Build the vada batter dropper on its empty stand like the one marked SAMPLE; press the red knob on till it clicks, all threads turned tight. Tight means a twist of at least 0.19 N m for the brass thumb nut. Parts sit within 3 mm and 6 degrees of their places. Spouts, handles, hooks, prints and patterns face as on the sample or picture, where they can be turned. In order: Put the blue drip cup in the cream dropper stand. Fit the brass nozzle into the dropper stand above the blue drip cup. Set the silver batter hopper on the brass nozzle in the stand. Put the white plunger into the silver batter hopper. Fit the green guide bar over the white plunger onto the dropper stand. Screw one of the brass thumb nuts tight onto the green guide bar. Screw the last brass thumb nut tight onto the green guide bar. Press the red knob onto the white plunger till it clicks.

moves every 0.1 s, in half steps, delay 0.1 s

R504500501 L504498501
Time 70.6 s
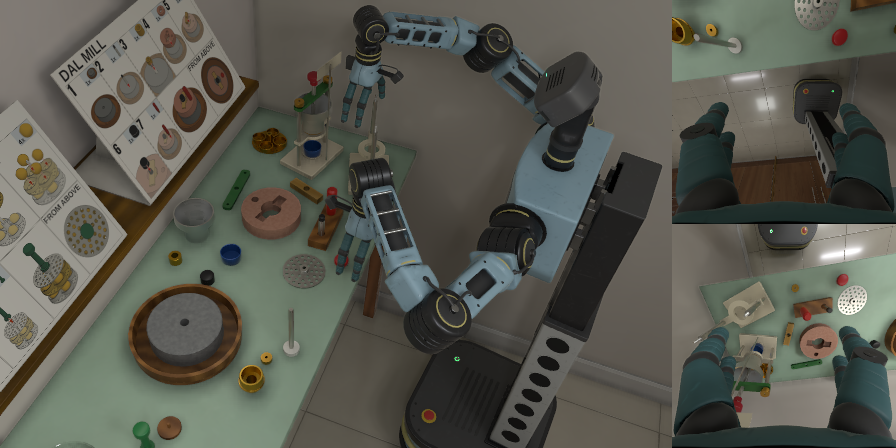C547 R532756584501600500452501412112t519434631i519566631m481566631r481434631e604721599 L530777485500600500547500588112t519566631i519434631m481434631r481566631e560743418

B501503503
B503512510
L502500498 B506525519
B508536528
B510545536
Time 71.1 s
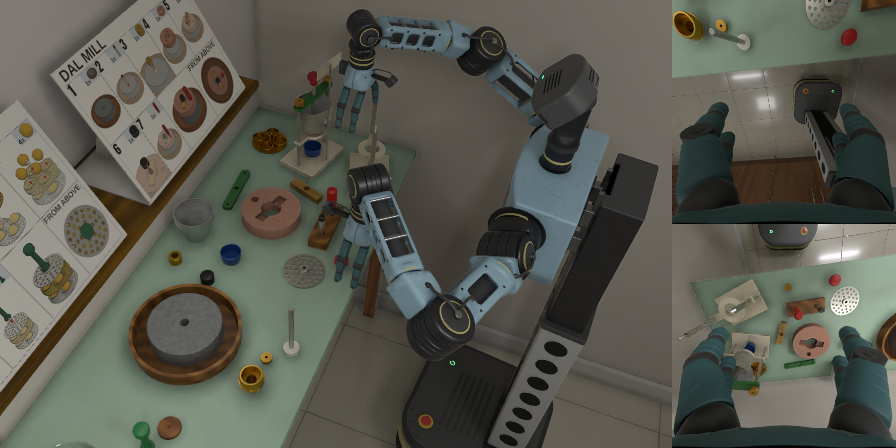C547 R523756573500600500457500410112t519434631i519566631m481566631r481434631e593721590 L526777474500600499543501590112t519566631i519434631m481434631r481566631e559743407

B511551541
B511555543
B511554543
L507496503 B510549540
B509542534
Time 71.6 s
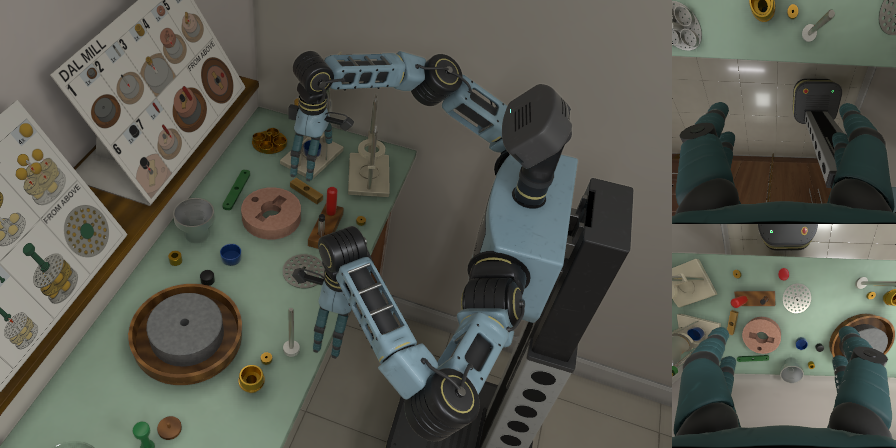C547 R497756529501600501471501404112t519434631i519566631m481566631r481434631e565721559 L516778432500600500529500596112t519566631i519434631m481434631r481566631e559744373

B507533527
B505522518
B502510508
hold
hold
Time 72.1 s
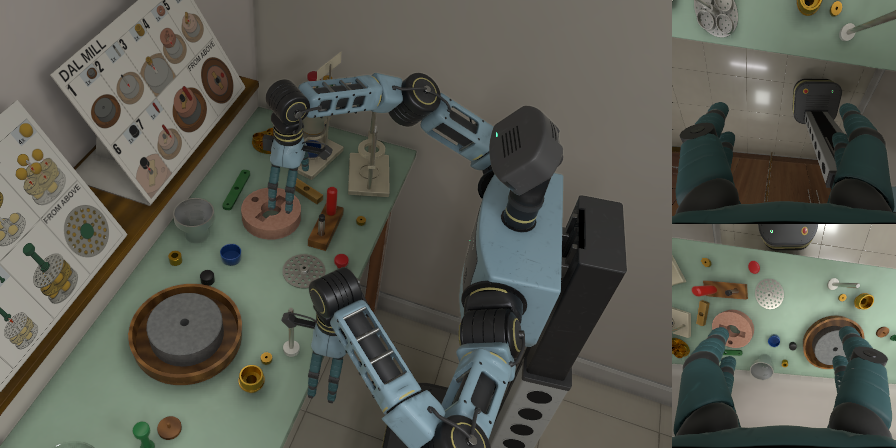C547 R490756513501600501477501403112t519434631i519566631m481566631r481434631e556721547 L514777417500600500523500597112t519566631i519434631m481434631r481566631e560743360

hold
hold
hold
hold
R505498503
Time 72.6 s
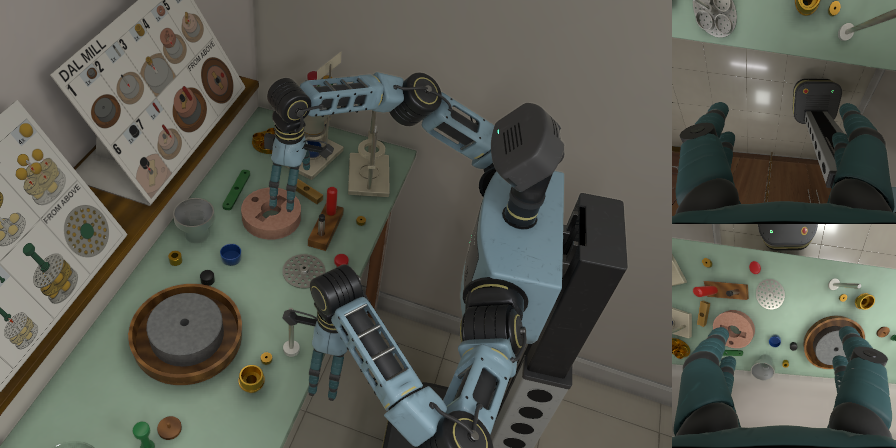C547 R490756513501600501477501403112t519434631i519566631m481566631r481434631e556721547 L514777417500600500523500597112t519566631i519434631m481434631r481566631e560743360

hold
hold
hold
hold
R505512505500490498500t500504500i500496500m500496500r500504500
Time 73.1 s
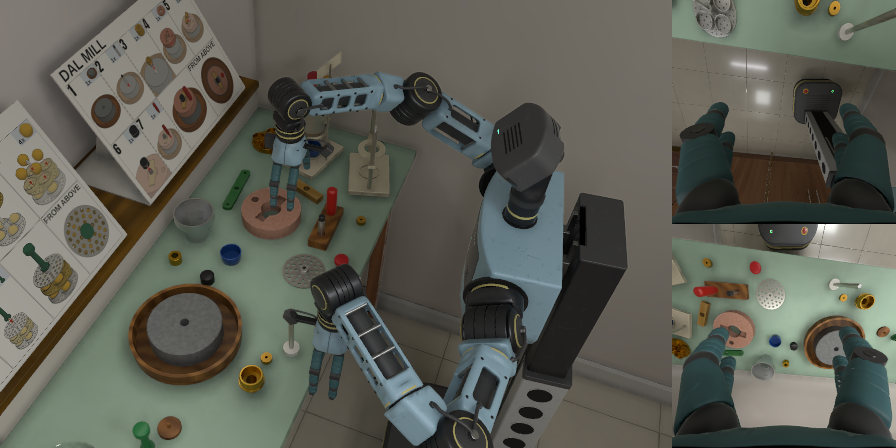C547 R490756514501600501477501403112t519434631i519566631m481566631r481434631e556721547 L514777418500600500523500597112t519566631i519434631m481434631r481566631e560743360

R508524513499480496500t500512500i500488500m500488500r500512500
R510538523499462492500
R509548531498448488500t500511500i500489500m500489500r500511500
R508560537499432484500t500511500i500490500m500490500r500510500
R507568541503418481500t500510500i500489500m500489500r500511500
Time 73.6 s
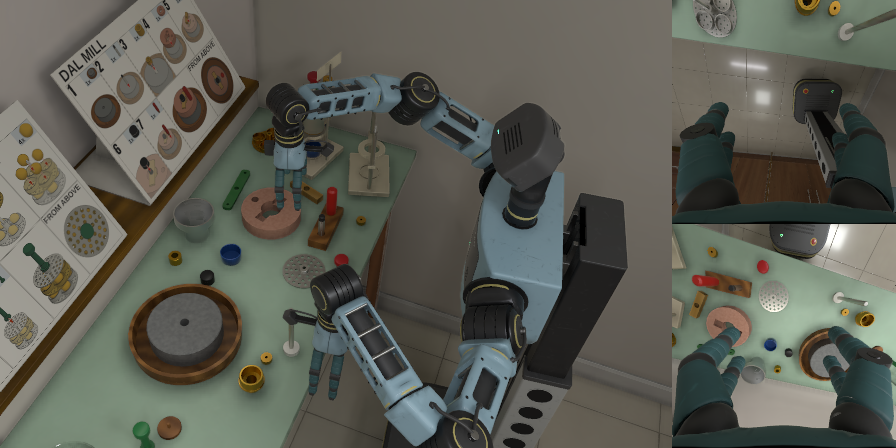C547 R491763518506600501502501400087t519449631i519552632m481552632r481448632e555725551 L514777418500600500523500597112t519566631i519434631m481434631r481566631e560743360

R505574546507406479500t500508501i500487501m500487501r500513501
R504578548509400478500t500503500i500498500m500498500r500502500
R502580550512396476500t500503500i500495500m500495500r500505500
R500580549517394477500t500517497i500476496m500476496r500524496
R496580549521392478500t500500499i500500499m500500499r500500499
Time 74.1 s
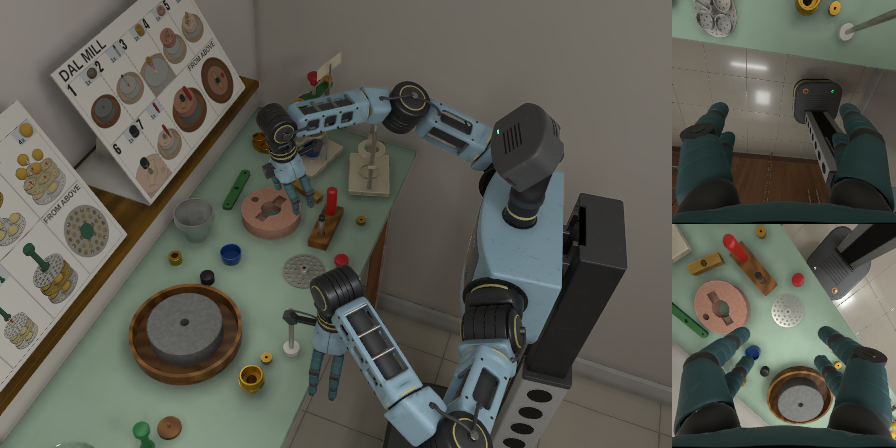C547 R491776526516598512557501418069t519457632i519543632m481543632r481457632e552731552 L514777418500600500523500597112t519566631i519434631m481434631r481566631e560743360

R493578546525392482500
R487578545528394485500
R484576541533396489500
R478574536537398492500
R471574531540400496500
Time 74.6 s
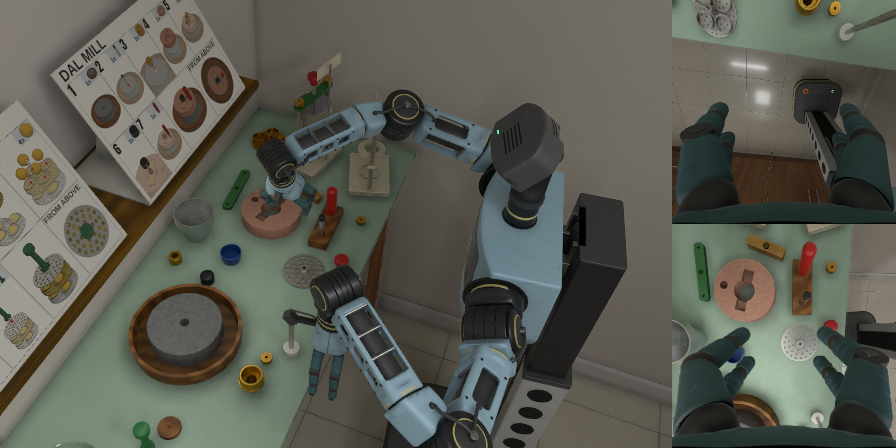C547 R488793536507590542598501482070t519457631i519543631m481543631r481457631e550737552 L514777418500600500523500597112t519566631i519434631m481434631r481566631e560743360

R463572522543402501500
R456572515546406507500
R450570506547410515500e497506492
R447570497548416521500
R443570487547422527500e491526483
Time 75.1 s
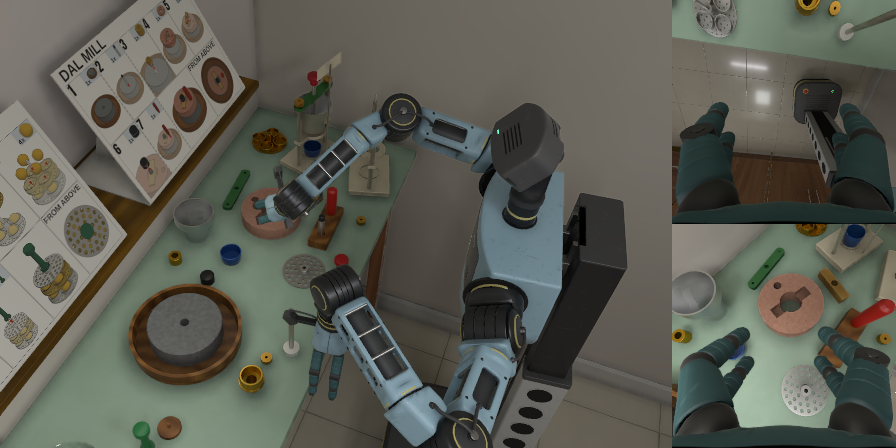C547 R478807540470573562590500543071t519457631i519543631m481543631r481457631e550739552 L514777418500600500523500597112t519566631i519434631m481434631r481566631e560743360

R440570481544426531500e487552492
R439570472540432536500e487570494
R440568467535438539500e485574482
R444566465528446538500e487572472
R448560466524454533500e490566465
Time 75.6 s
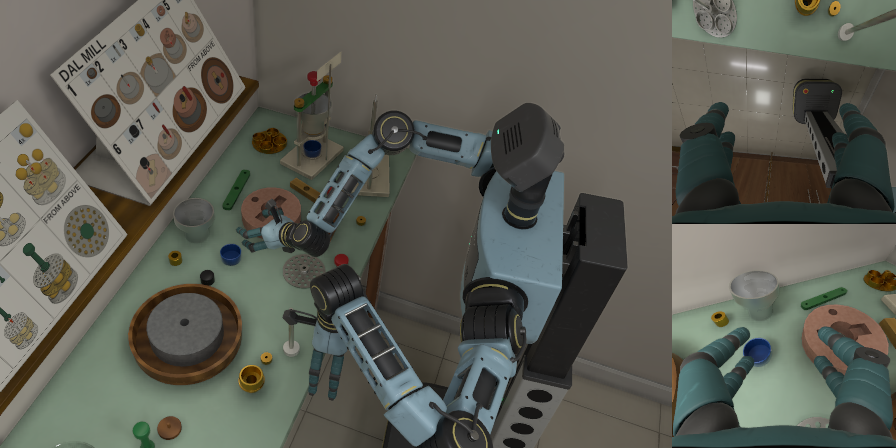C547 R465820535431545556563500578071t519457631i519543631m481543631r481457631e547750548 L514777418500600500523500597112t519566631i519434631m481434631r481566631e560743360

R455554471516464526500e493564467 Le498502500
R464544478511474518500
R475530486504484513500
R489516494501492508500
hold
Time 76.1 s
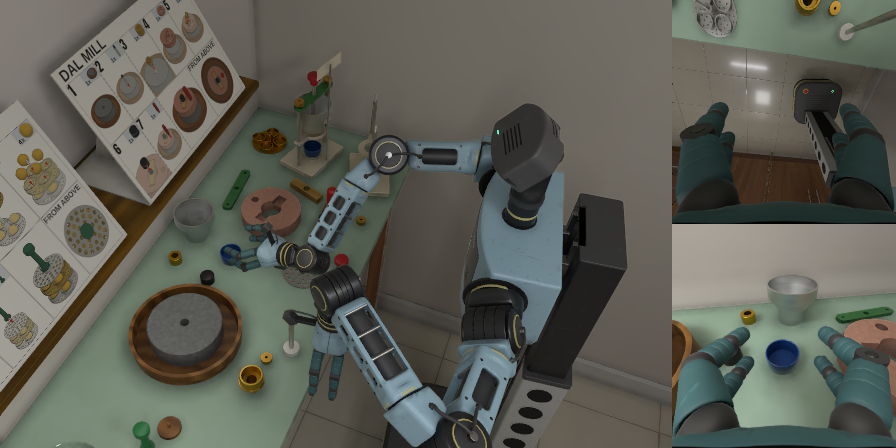C547 R457828530417531546549499587071t519457631i519543631m481543631r481457631e546760543 L514777418500600500523500597112t519566631i519434631m481434631r481566631e560744360

hold
R502498502
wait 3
R503498504
R503496504
hold
hold
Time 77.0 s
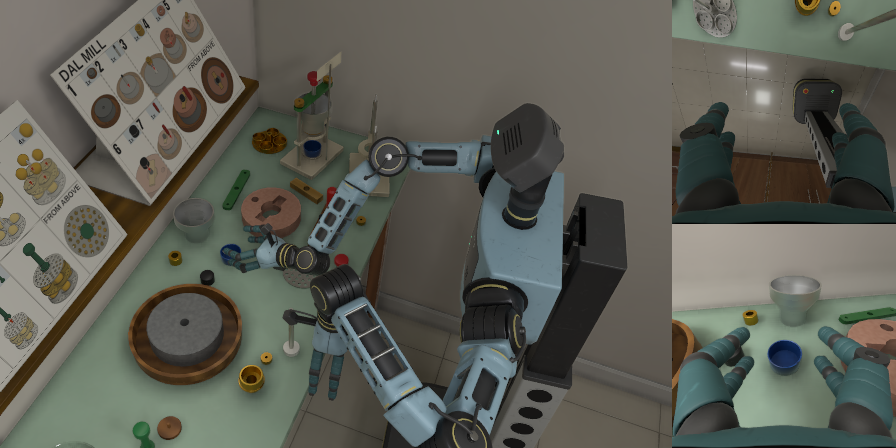C547 R457828530417531546548500588071t519457631i519543631m481543631r481457631e546760544 L514777418500600500523500597112t519566631i519434631m481434631r481566631e560744360

hold
R493512509
R484526515t500501500i500499500m500499500r500501500
R473542521t500505500i500493500m500493500r500507500
R465546524t500503500i500497500m500497500r500503500
R467540522t500505500i500494500m500494500r500506500
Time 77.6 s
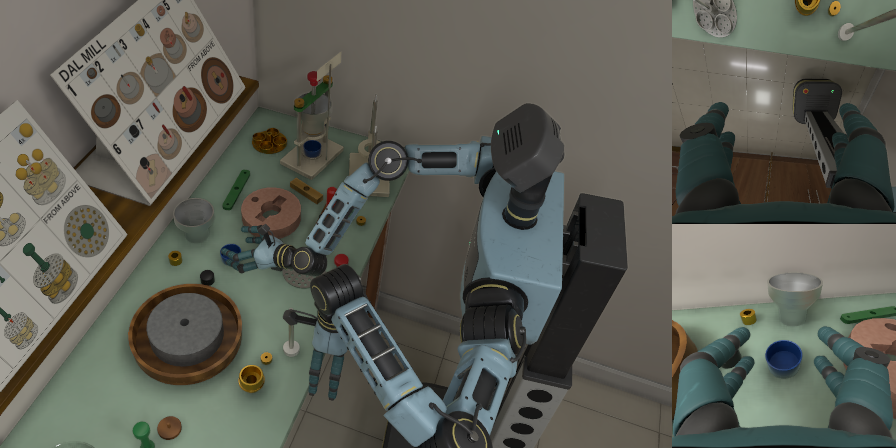C547 R454832532417531546548500588066t519459631i519541631m481541631r481459631e547766542 L514777418500600500523500597112t519566631i519434631m481434631r481566631e560744360

R474530516t500500501i500501500m500501500r500499500
R486518512t500499500i500501500m500501500r500499500e507538495
R493512507t500505500i500495500m500495500r500505500e508530501
Rt500505500i500495500m500495500r500505500
R503504504t500505500
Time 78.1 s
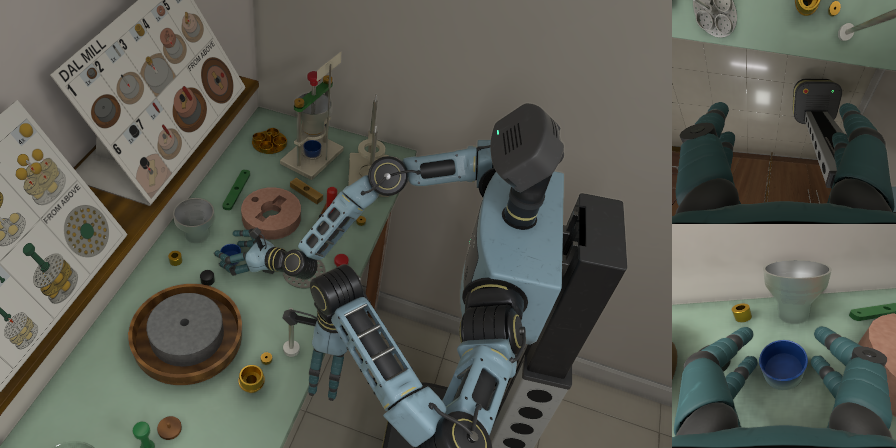C547 R450837535417531546548500588059t519463631i519538631m481538631r481462631e548773540 L514777418500600500523500597112t519566631i519434631m481434631r481566631e560744360

R502502502t500505500i500495500m500495500r500505500
Rt500505500i500495500m500495500r500505500
Rt500501500i500499500m500499500r500501500
Rt500503499i500495499m500494499r500506499
Rt500506499i500490498m500489498r500511498
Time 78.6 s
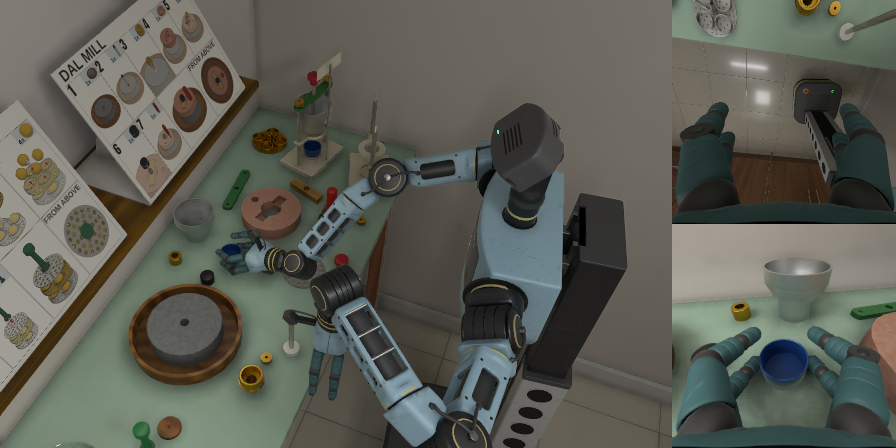C547 R450838535417531546548500588048t519468631i519532631m481533631r481467631e548774540 L514777418500600500523500597112t519566631i519434631m481434631r481566631e560744360

Rt500509498i500485497m500484497r500516497
R504496501i500488498
R504480501t500497501i500505501m500497500r500502500
R502458502r500502500
R503430504i500510502r500503500
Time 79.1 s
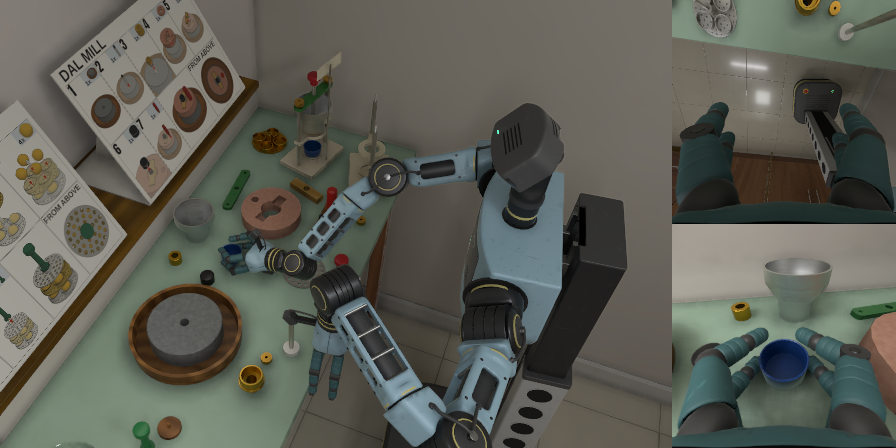C547 R450838535417531546548500588028t519476629i519520629m481532631r481468631e548773541 L514777418500600500523500597112t519566631i519434631m481434631r481566631e560744360

R505408503500498500500m500495500r500504500
R507382507t500499500r500505500
R512362510500496500500m500494500
R519346517500494500500r500506500
R526336524500492500500m500493500e527372567
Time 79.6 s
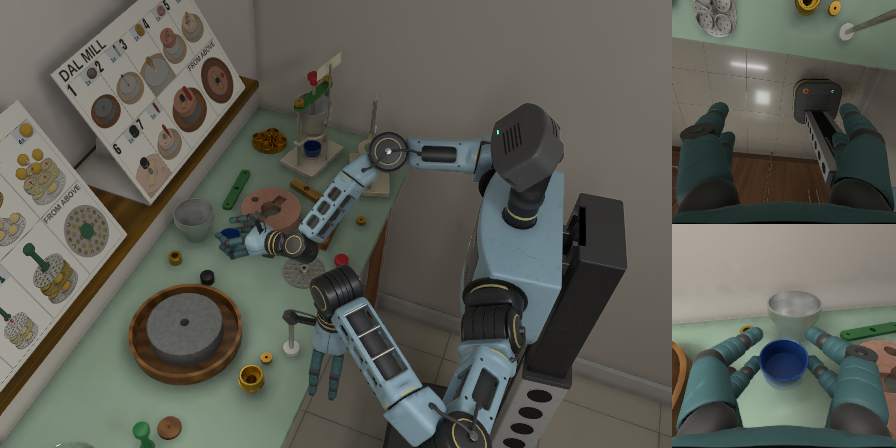C547 R450817536416531545547500588043t519470631i519530631m481532632r481467631e547753551 L514777418500600500523500597112t519566631i519434631m481434631r481566631e560744360

R538334534500490500500m500493499r500507499
R548336543500488502500
R560342555500488500500m500492499r500508499
R569352566500486500500r500508499
R580364578498486500500m500491498r500509499e612426613
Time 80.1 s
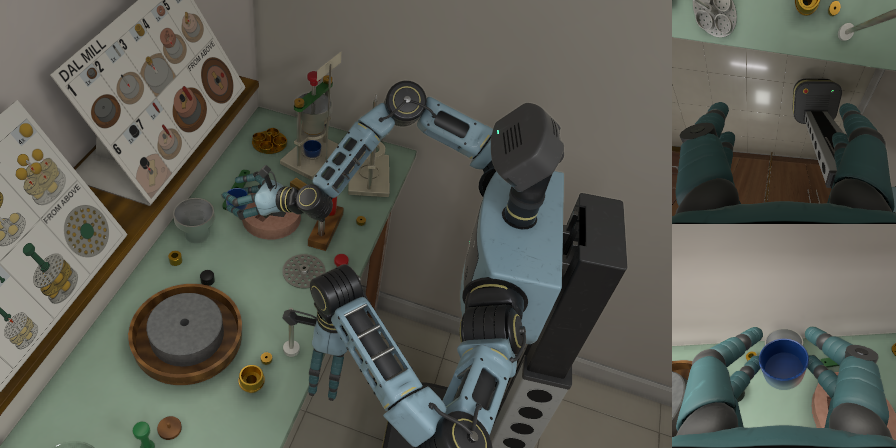C547 R458786543413531538540500592043t519470631i519530631m481532632r481468632e559730568 L514777418500600500523500597112t519566631i519434631m481434631r481566631e560744360

R589378589498486500500e628456625
R599394599500488502500r500510498e639494633
R607408606500488502500m500491498e649532634
R612426615m500490498e658560624
R617440621r500511498e661584607
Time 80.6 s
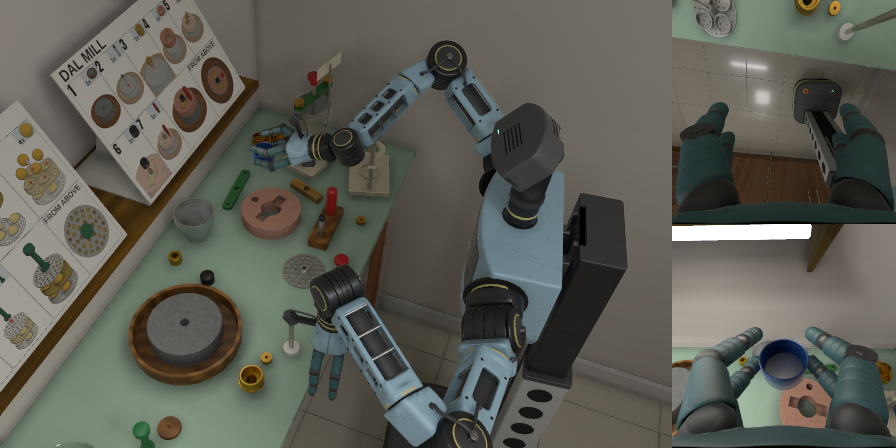C547 R476765560410531530532500595043t519470631i519530631m481532631r481468631e586728593 L514777418500600500523500597112t519566631i519434631m481434631r481566631e560744360

R618454625500502502500m500489498e658596584
R618466627500508500500r500511498e652608562
R616480629500514500500m500488498e644608539
R616490629502520500500r500512498
R616502629502526500500m500487497
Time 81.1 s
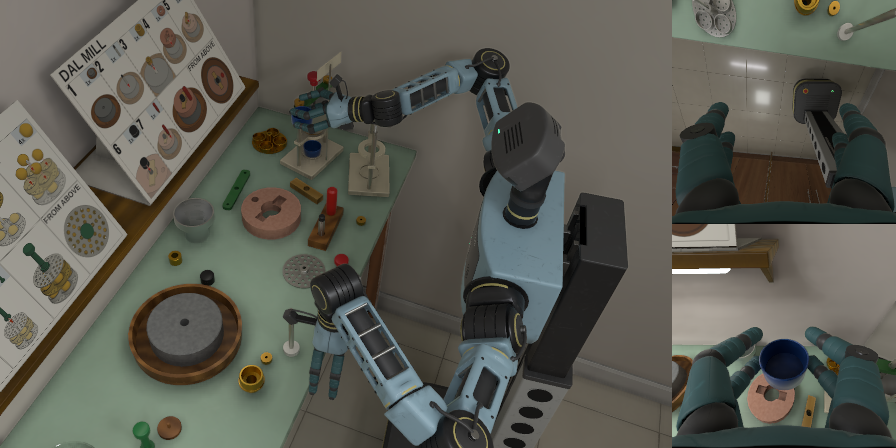C547 R496757582410531531533501594043t519470631i519530631m481532631r481468631e611744604 L514777418500600500523500597112t519566631i519434631m481434631r481566631e560744360

R616516627500530500500
R615530623500532500500r500513498
R616544617500532500500m500486497e607610462
R619560608502528500500
R621574596500524498500r500514497
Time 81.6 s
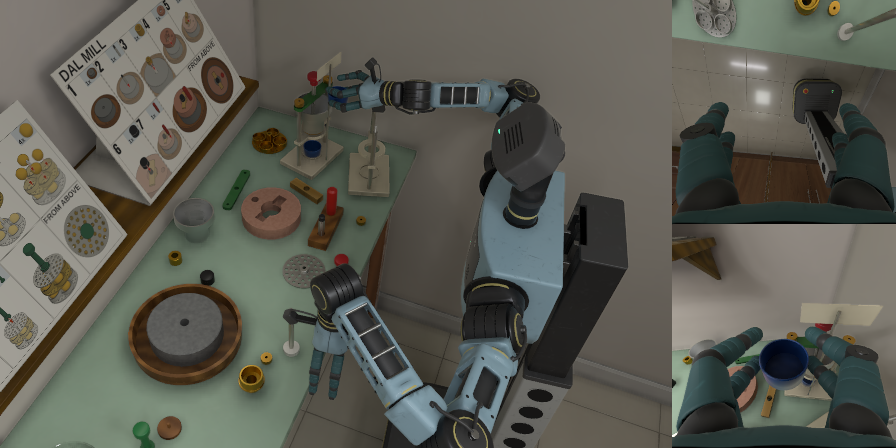C547 R520761608418531548551501586043t519470631i519530631m481532631r481468631e638769600 L514777418500600500523500597112t519566631i519434631m481434631r481566631e560743360

R620588580500516498500m500485497
R620596564e618580392
R613602544500498498500r500515497e616558380
R606604527502490500500m500484497
R601612512502480500500
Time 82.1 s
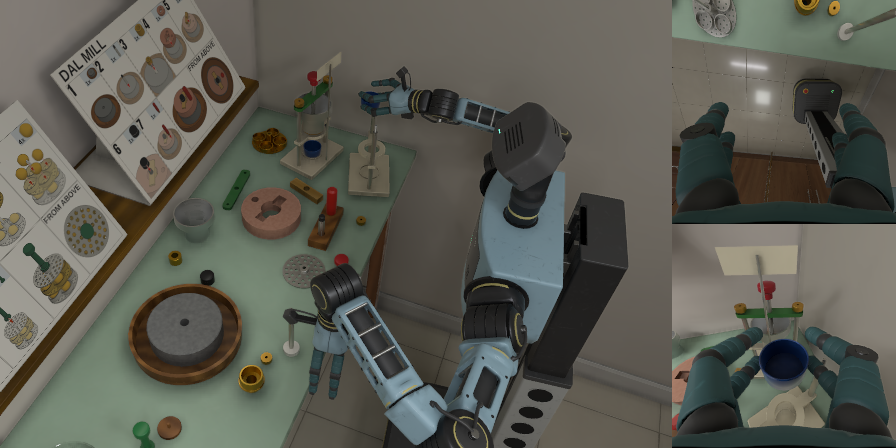C547 R541777621422531554557501582043t519470631i519530631m481532631r481468631e656783585 L514777418500600500523500597112t519566631i519434631m481434631r481566631e560743360

R599618500502472500500r500516497
R596626492500464500500
R589630487500460500500m500483496r500516496
R574632484500460502500r500517496
R556630481500460502500
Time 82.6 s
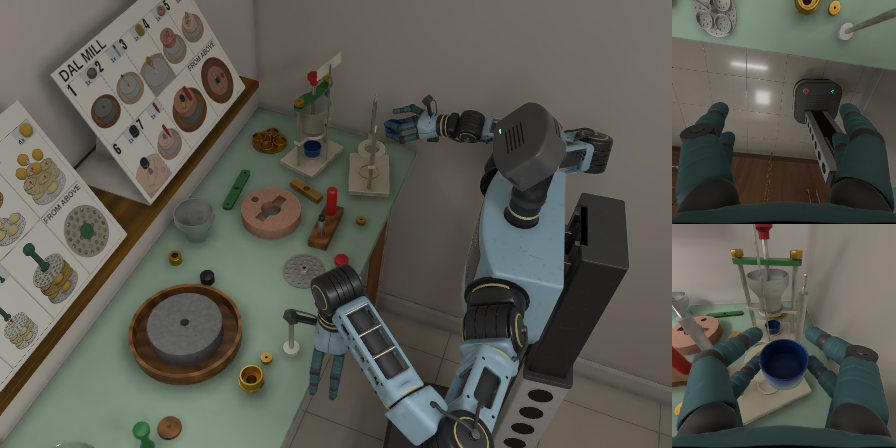C547 R560803620412531535537500593044t519470631i519530631m481532631r481469631e674761571 L514777418500600500523500597112t519566631i519434631m481434631r481566631e560743360

R531622477500464500500m500482496
R506610477500470500500r500517496
R485590480500478500500
R473566486500486500500m500481496r500518496
R476542492500492498500
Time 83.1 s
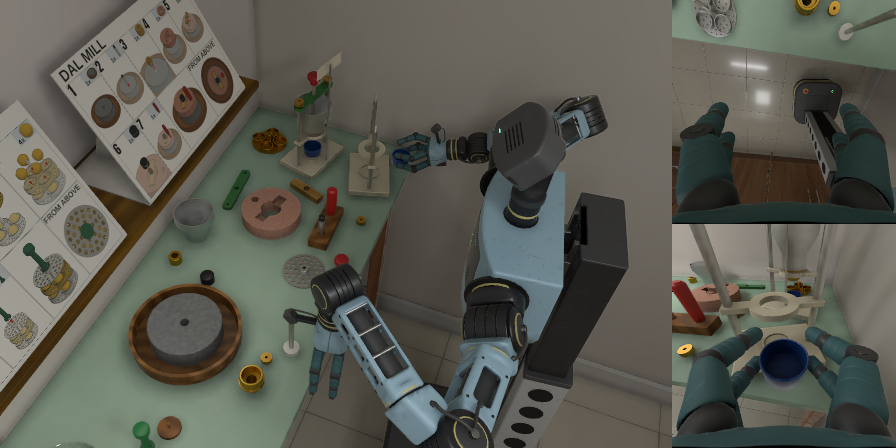C547 R563825616406530516517500599044t519470631i519530631m481532631r481469631e665758583 L514777418500600500523500597112t519566631i519434631m481434631r481566631e560743360

hold
Rm500480496r500519496
hold
hold
Rm500479495r500519495
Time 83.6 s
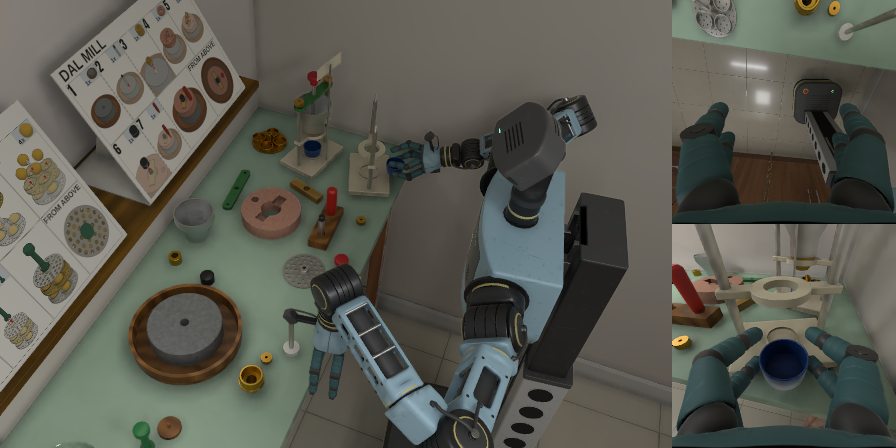C547 R561829615406531514514500599044t519470631i519530631m481531631r481469631e663759585 L514777418500600500523500597112t519566631i519434631m481434631r481566631e560743360

Rr500520495
hold
R502500498
R501500496m500478495
Rr500521495
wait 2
R486504500m500477494
R468508501r500522494
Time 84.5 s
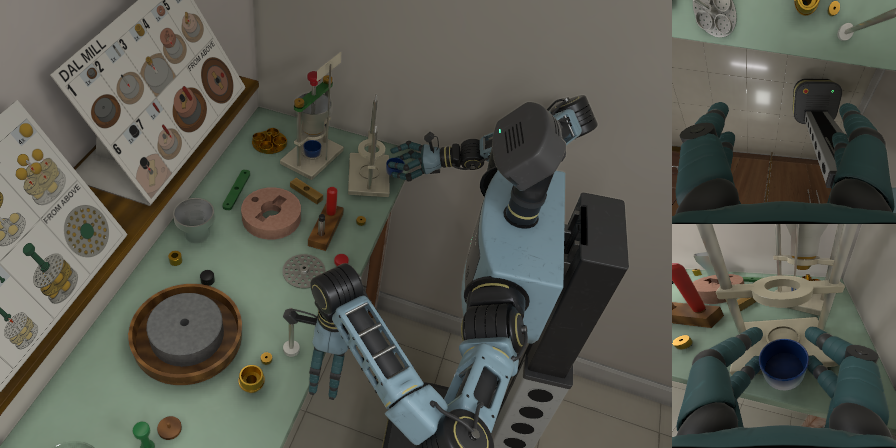C547 R561829615406531514515500599044t519470631i519530631m481531631r481469631e663760585 L514777418500600500523500597112t519566631i519434631m481434631r481566631e560743360

R446510505
R434510507
R432506507m500476494
R438502508r500523494e469536519
R450500506e474530514
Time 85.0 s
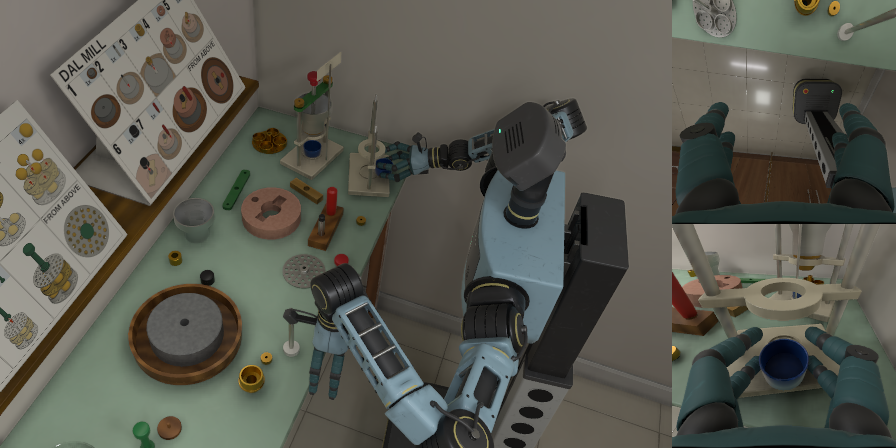C547 R550831616406531514514500599044t519470631i519530631m481531631r481469631e657767590 L514777418500600500523500597112t519566631i519434631m481434631r481566631e560743360

R462498504m500476493e478524512
R474502502m500475493e485514508
R484504503r500524494e489512506
R492510501e490512504
R496512501
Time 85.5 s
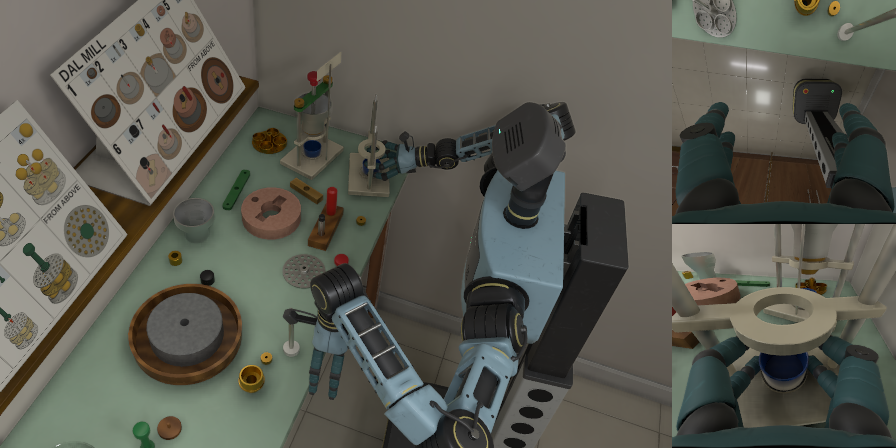C547 R543832617406531514514500599044t519470631i519530631m481531631r481469631e654770592 L514777418500600500523500597112t519566631i519434631m481434631r481566631e560743360

R500512498
Rm500474492
Rr500525493
hold
hold
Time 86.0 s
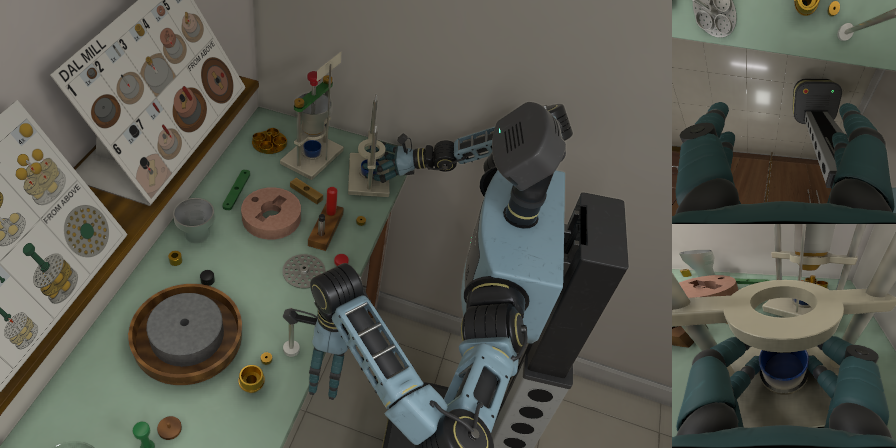C547 R543833617406531514514500599044t519470631i519530631m481531631r481469631e654771592 L514777418500600500523500597112t519566631i519434631m481434631r481566631e560743360

R502498500t500489500i500511500m500485496r500514497
Rm500487496r500512497
Rm500488497r500511498
Rm500490497r500509498
Rm500492498r500508498
Rm500493498r500506498
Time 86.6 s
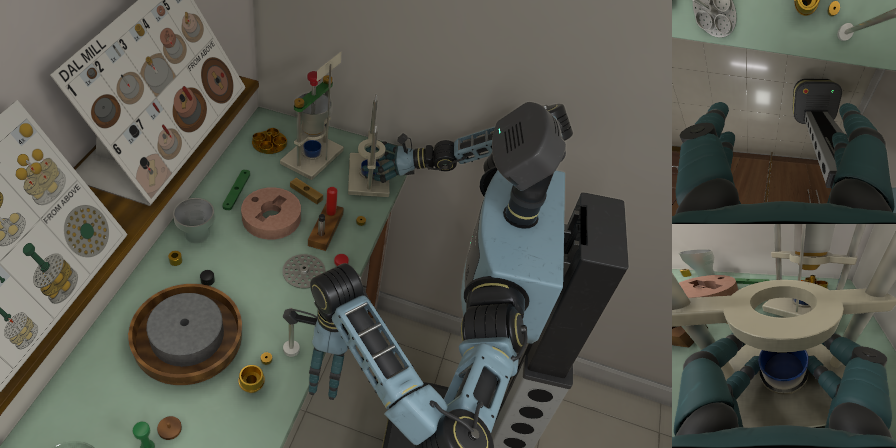C547 R543833617406531514514500599064t519460631i519540631m481532631r481468631e654771592 L514777418500600500523500597112t519566631i519434631m481434631r481566631e560743360

Rm500495499r500504499
Rm500496499r500503499
Rm500498500r500501500
Rm500500501r500500501
Rm500501500r500499500
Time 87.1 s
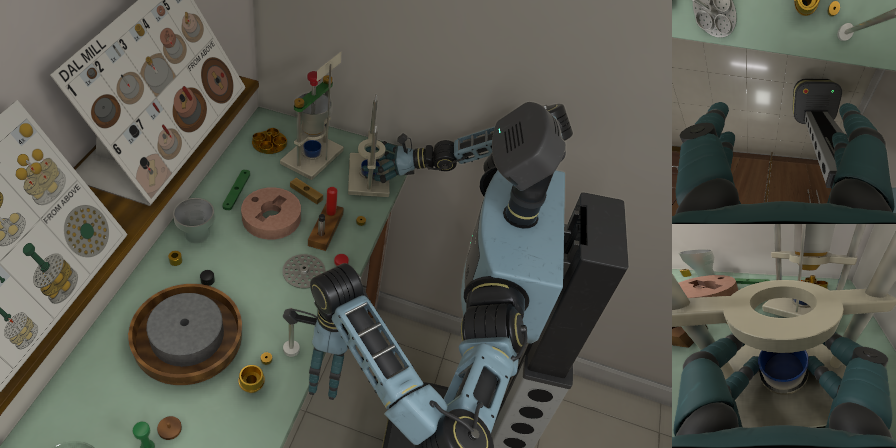C547 R543833617406531514514500599065t519460631i519540631m481532630r481467630e654771592 L514777418500600500523500597112t519566631i519434631m481434631r481566631e560743360

Rm500503500r500498500
Rm500504500r500497500
Rm500506500r500495500
Rm500506500r500494500
hold
hold
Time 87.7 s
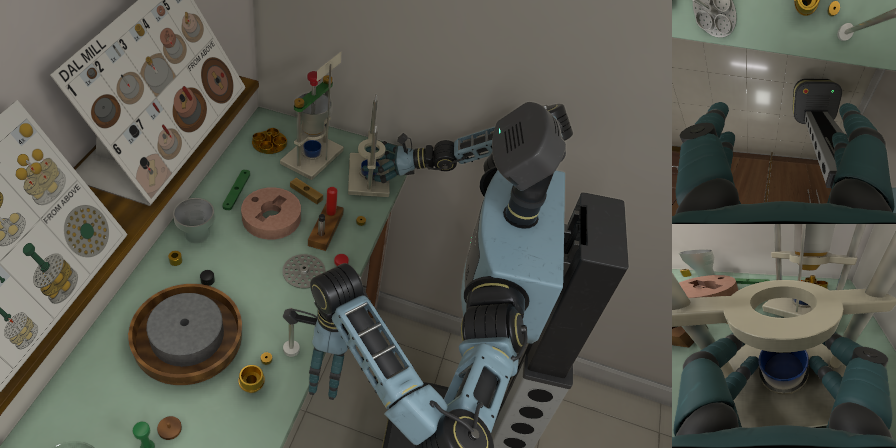C547 R543833617406531514514500599065t519460631i519540631m481539631r481461631e654771592 L514777418500600500523500597112t519566631i519434631m481434631r481566631e560743360

R522496496 L491514506t500495500i500505500m500505500r500495500
R543494493 L478528512t500488500i500512500m500512500r500488500
R573492488 L459548521t500488500i500512500m500512500r500488500e470490517
R589488486 L442564530t500489500i500511500m500511500r500489500e457486525
R593486487 L426582541500502500500t500489500i500511500m500511500r500489500e439484538
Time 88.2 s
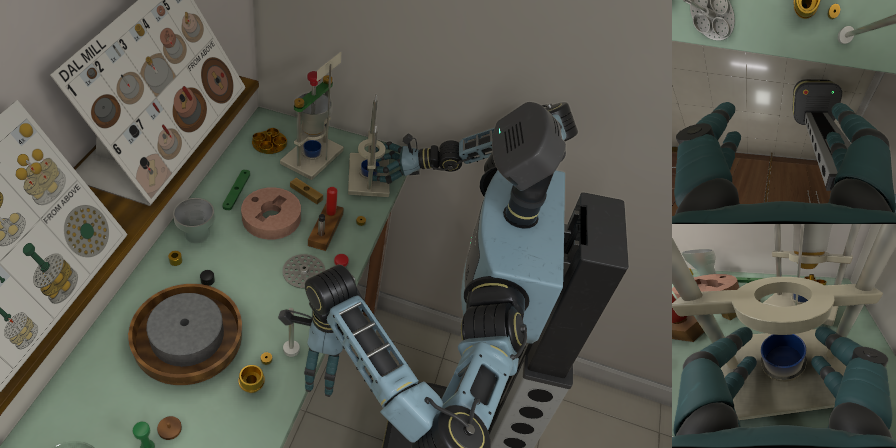C547 R548833616406531514515500599065t519460631i519540631m481540631r481459631e657768590 L511781420500600500523500597097t519556631i519443631m481443631r481557631e558742362

R583482486 L409598549t500489500i500511500m500511500r500489500e425484551
R569472491 L398612557t500489500i500511500m500511500r500489500e411492565
R551464492 L393620562t500500499i500500499m500500499r500500499e407496576
R520464497 L393622562t500490499i500515499m500515499r500485499e408504584
R490470500 L396620559t500496500i500504500m500504500r500496500
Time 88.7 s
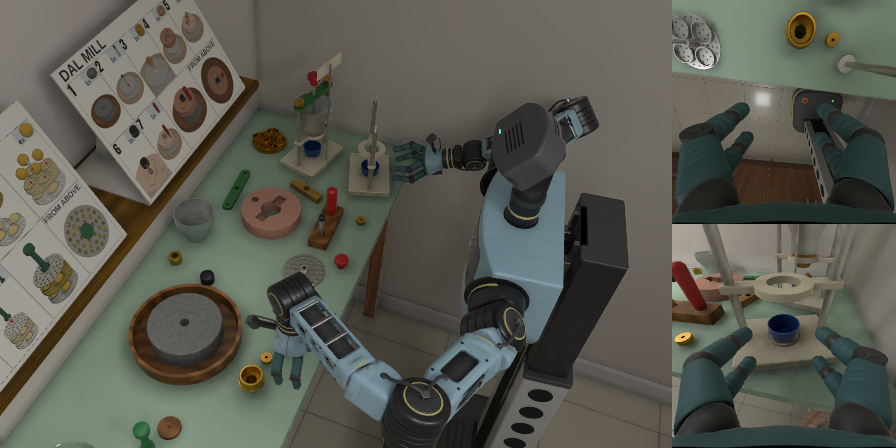C547 R564828614406531514515500599065t519460631i519540631m481540631r481459631e665757583 L492801430502600499524501597071t519543631i519456631m481456631r481544631e540739376

R480480501 L405610554i500505500m500505500r500495500
L416598546
L433580535
L450562526
L468540515
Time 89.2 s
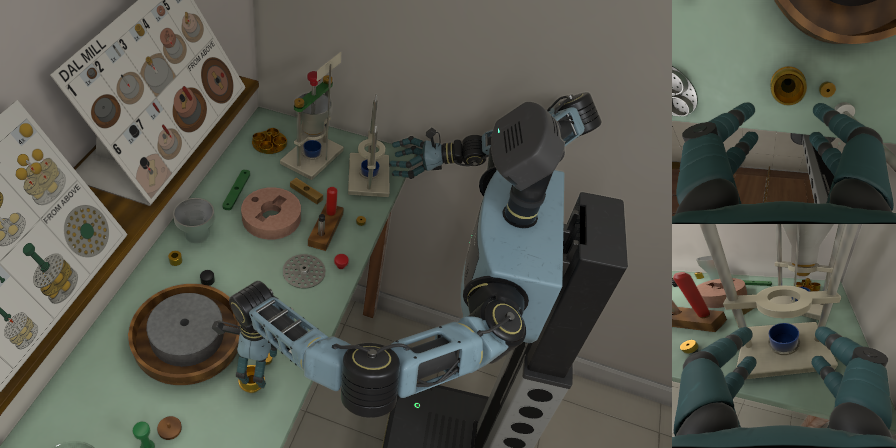C547 R561825615406531514515500599065t519460631i519540631m481540631r481459631e665756584 L476820439502600499524500597060t519538631i519462631m481462631r481538631e528743389

hold
hold
L498502500
hold
hold
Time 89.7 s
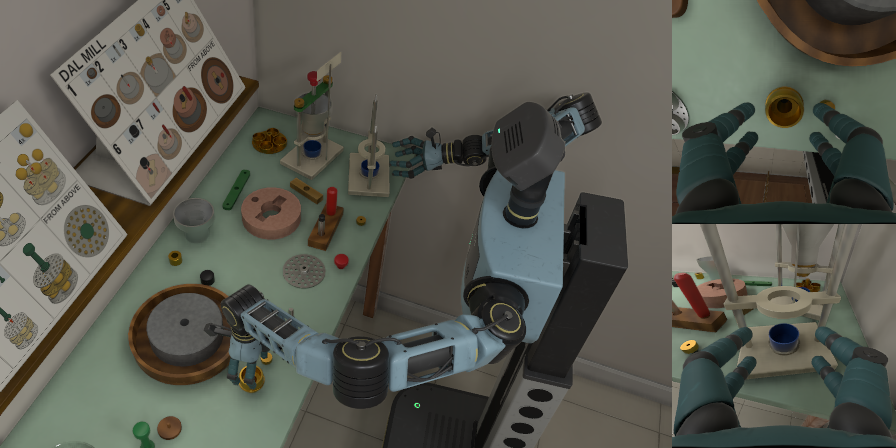C547 R561825614406531514515500599065t519460631i519540631m481540631r481459631e665756584 L471825441500600500524500597060t519538631i519462631m481462631r481538631e526746393

L502512500
L502526500500498502500t500495500i500505500m500505500r500495500
L502540500
L502546500t500495500i500505500m500505500r500495500
L502540498t500496499i500506499m500506499r500494499
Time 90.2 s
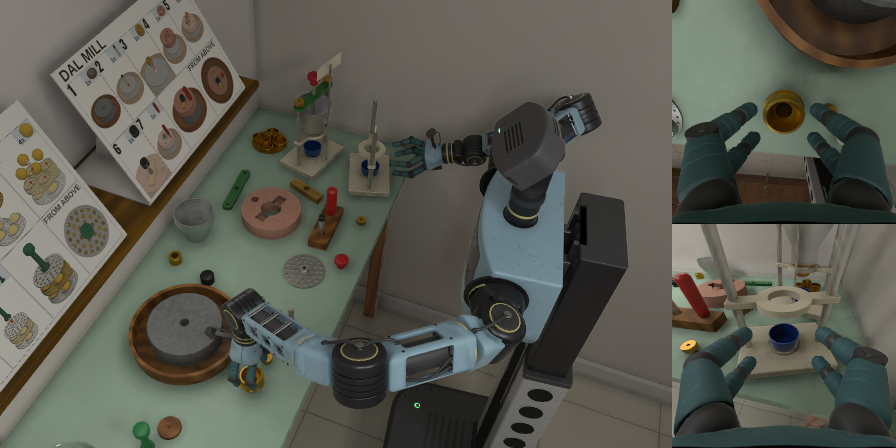C547 R561825614406531514515500599065t519460631i519540631m481540631r481459631e665756584 L471830442500600500523500597052t519534631i519466631m481466631r481534631e525748394

L502530498t500488497i500519496m500519496r500481496
L502520498t500499500i500501500m500501500r500499500
L502512500t500496501i500503501m500503501r500497501
L502510500t500496500i500508499m500509499r500491499
L502506500t500480494i500530489m500531489r500469489
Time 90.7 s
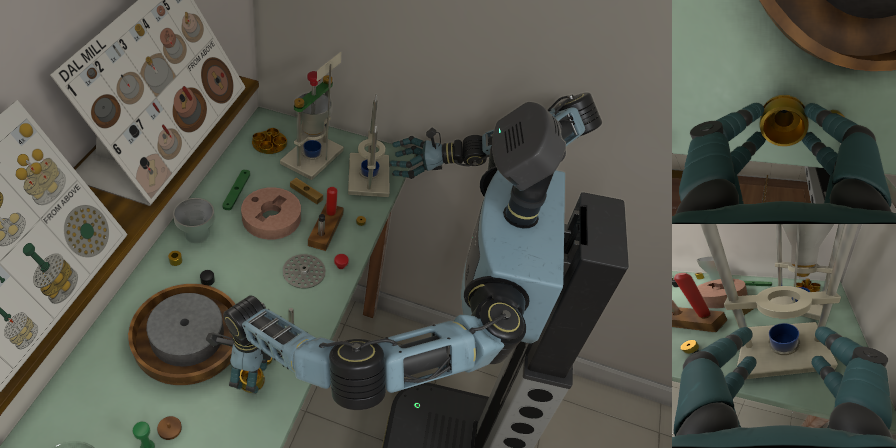C547 R561825614406531514515500599065t519460631i519540631m481540631r481459631e665756584 L471834442500600500523500597041t519528631i519472631m481471631r481529631e524750395

Lt500470486i500545475m500546475r500455475
Lt500468484i500548470m500548470r500452470
hold
Lt499471487i500546471m500548470r500453471
Lt498473488
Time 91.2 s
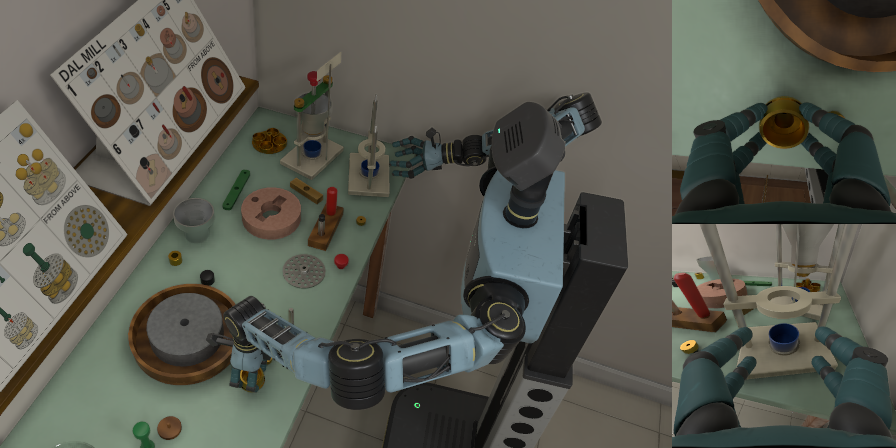C547 R561825615406531514515500599065t519460631i519540631m481540631r481459631e665756584 L471835442500600500523500597031t520522628i519476630m481474631r481526630e524750395

hold
R502496500 L501498496
R502484510500500498500 L501484496
R500470522499502496500 L504462497
R497448533499506492500 L508434499t498476490i500542475m500544474r500456475e510466488
R494428539496512488500 L518412501t498473488i500546471m500548469r500453471e517456481
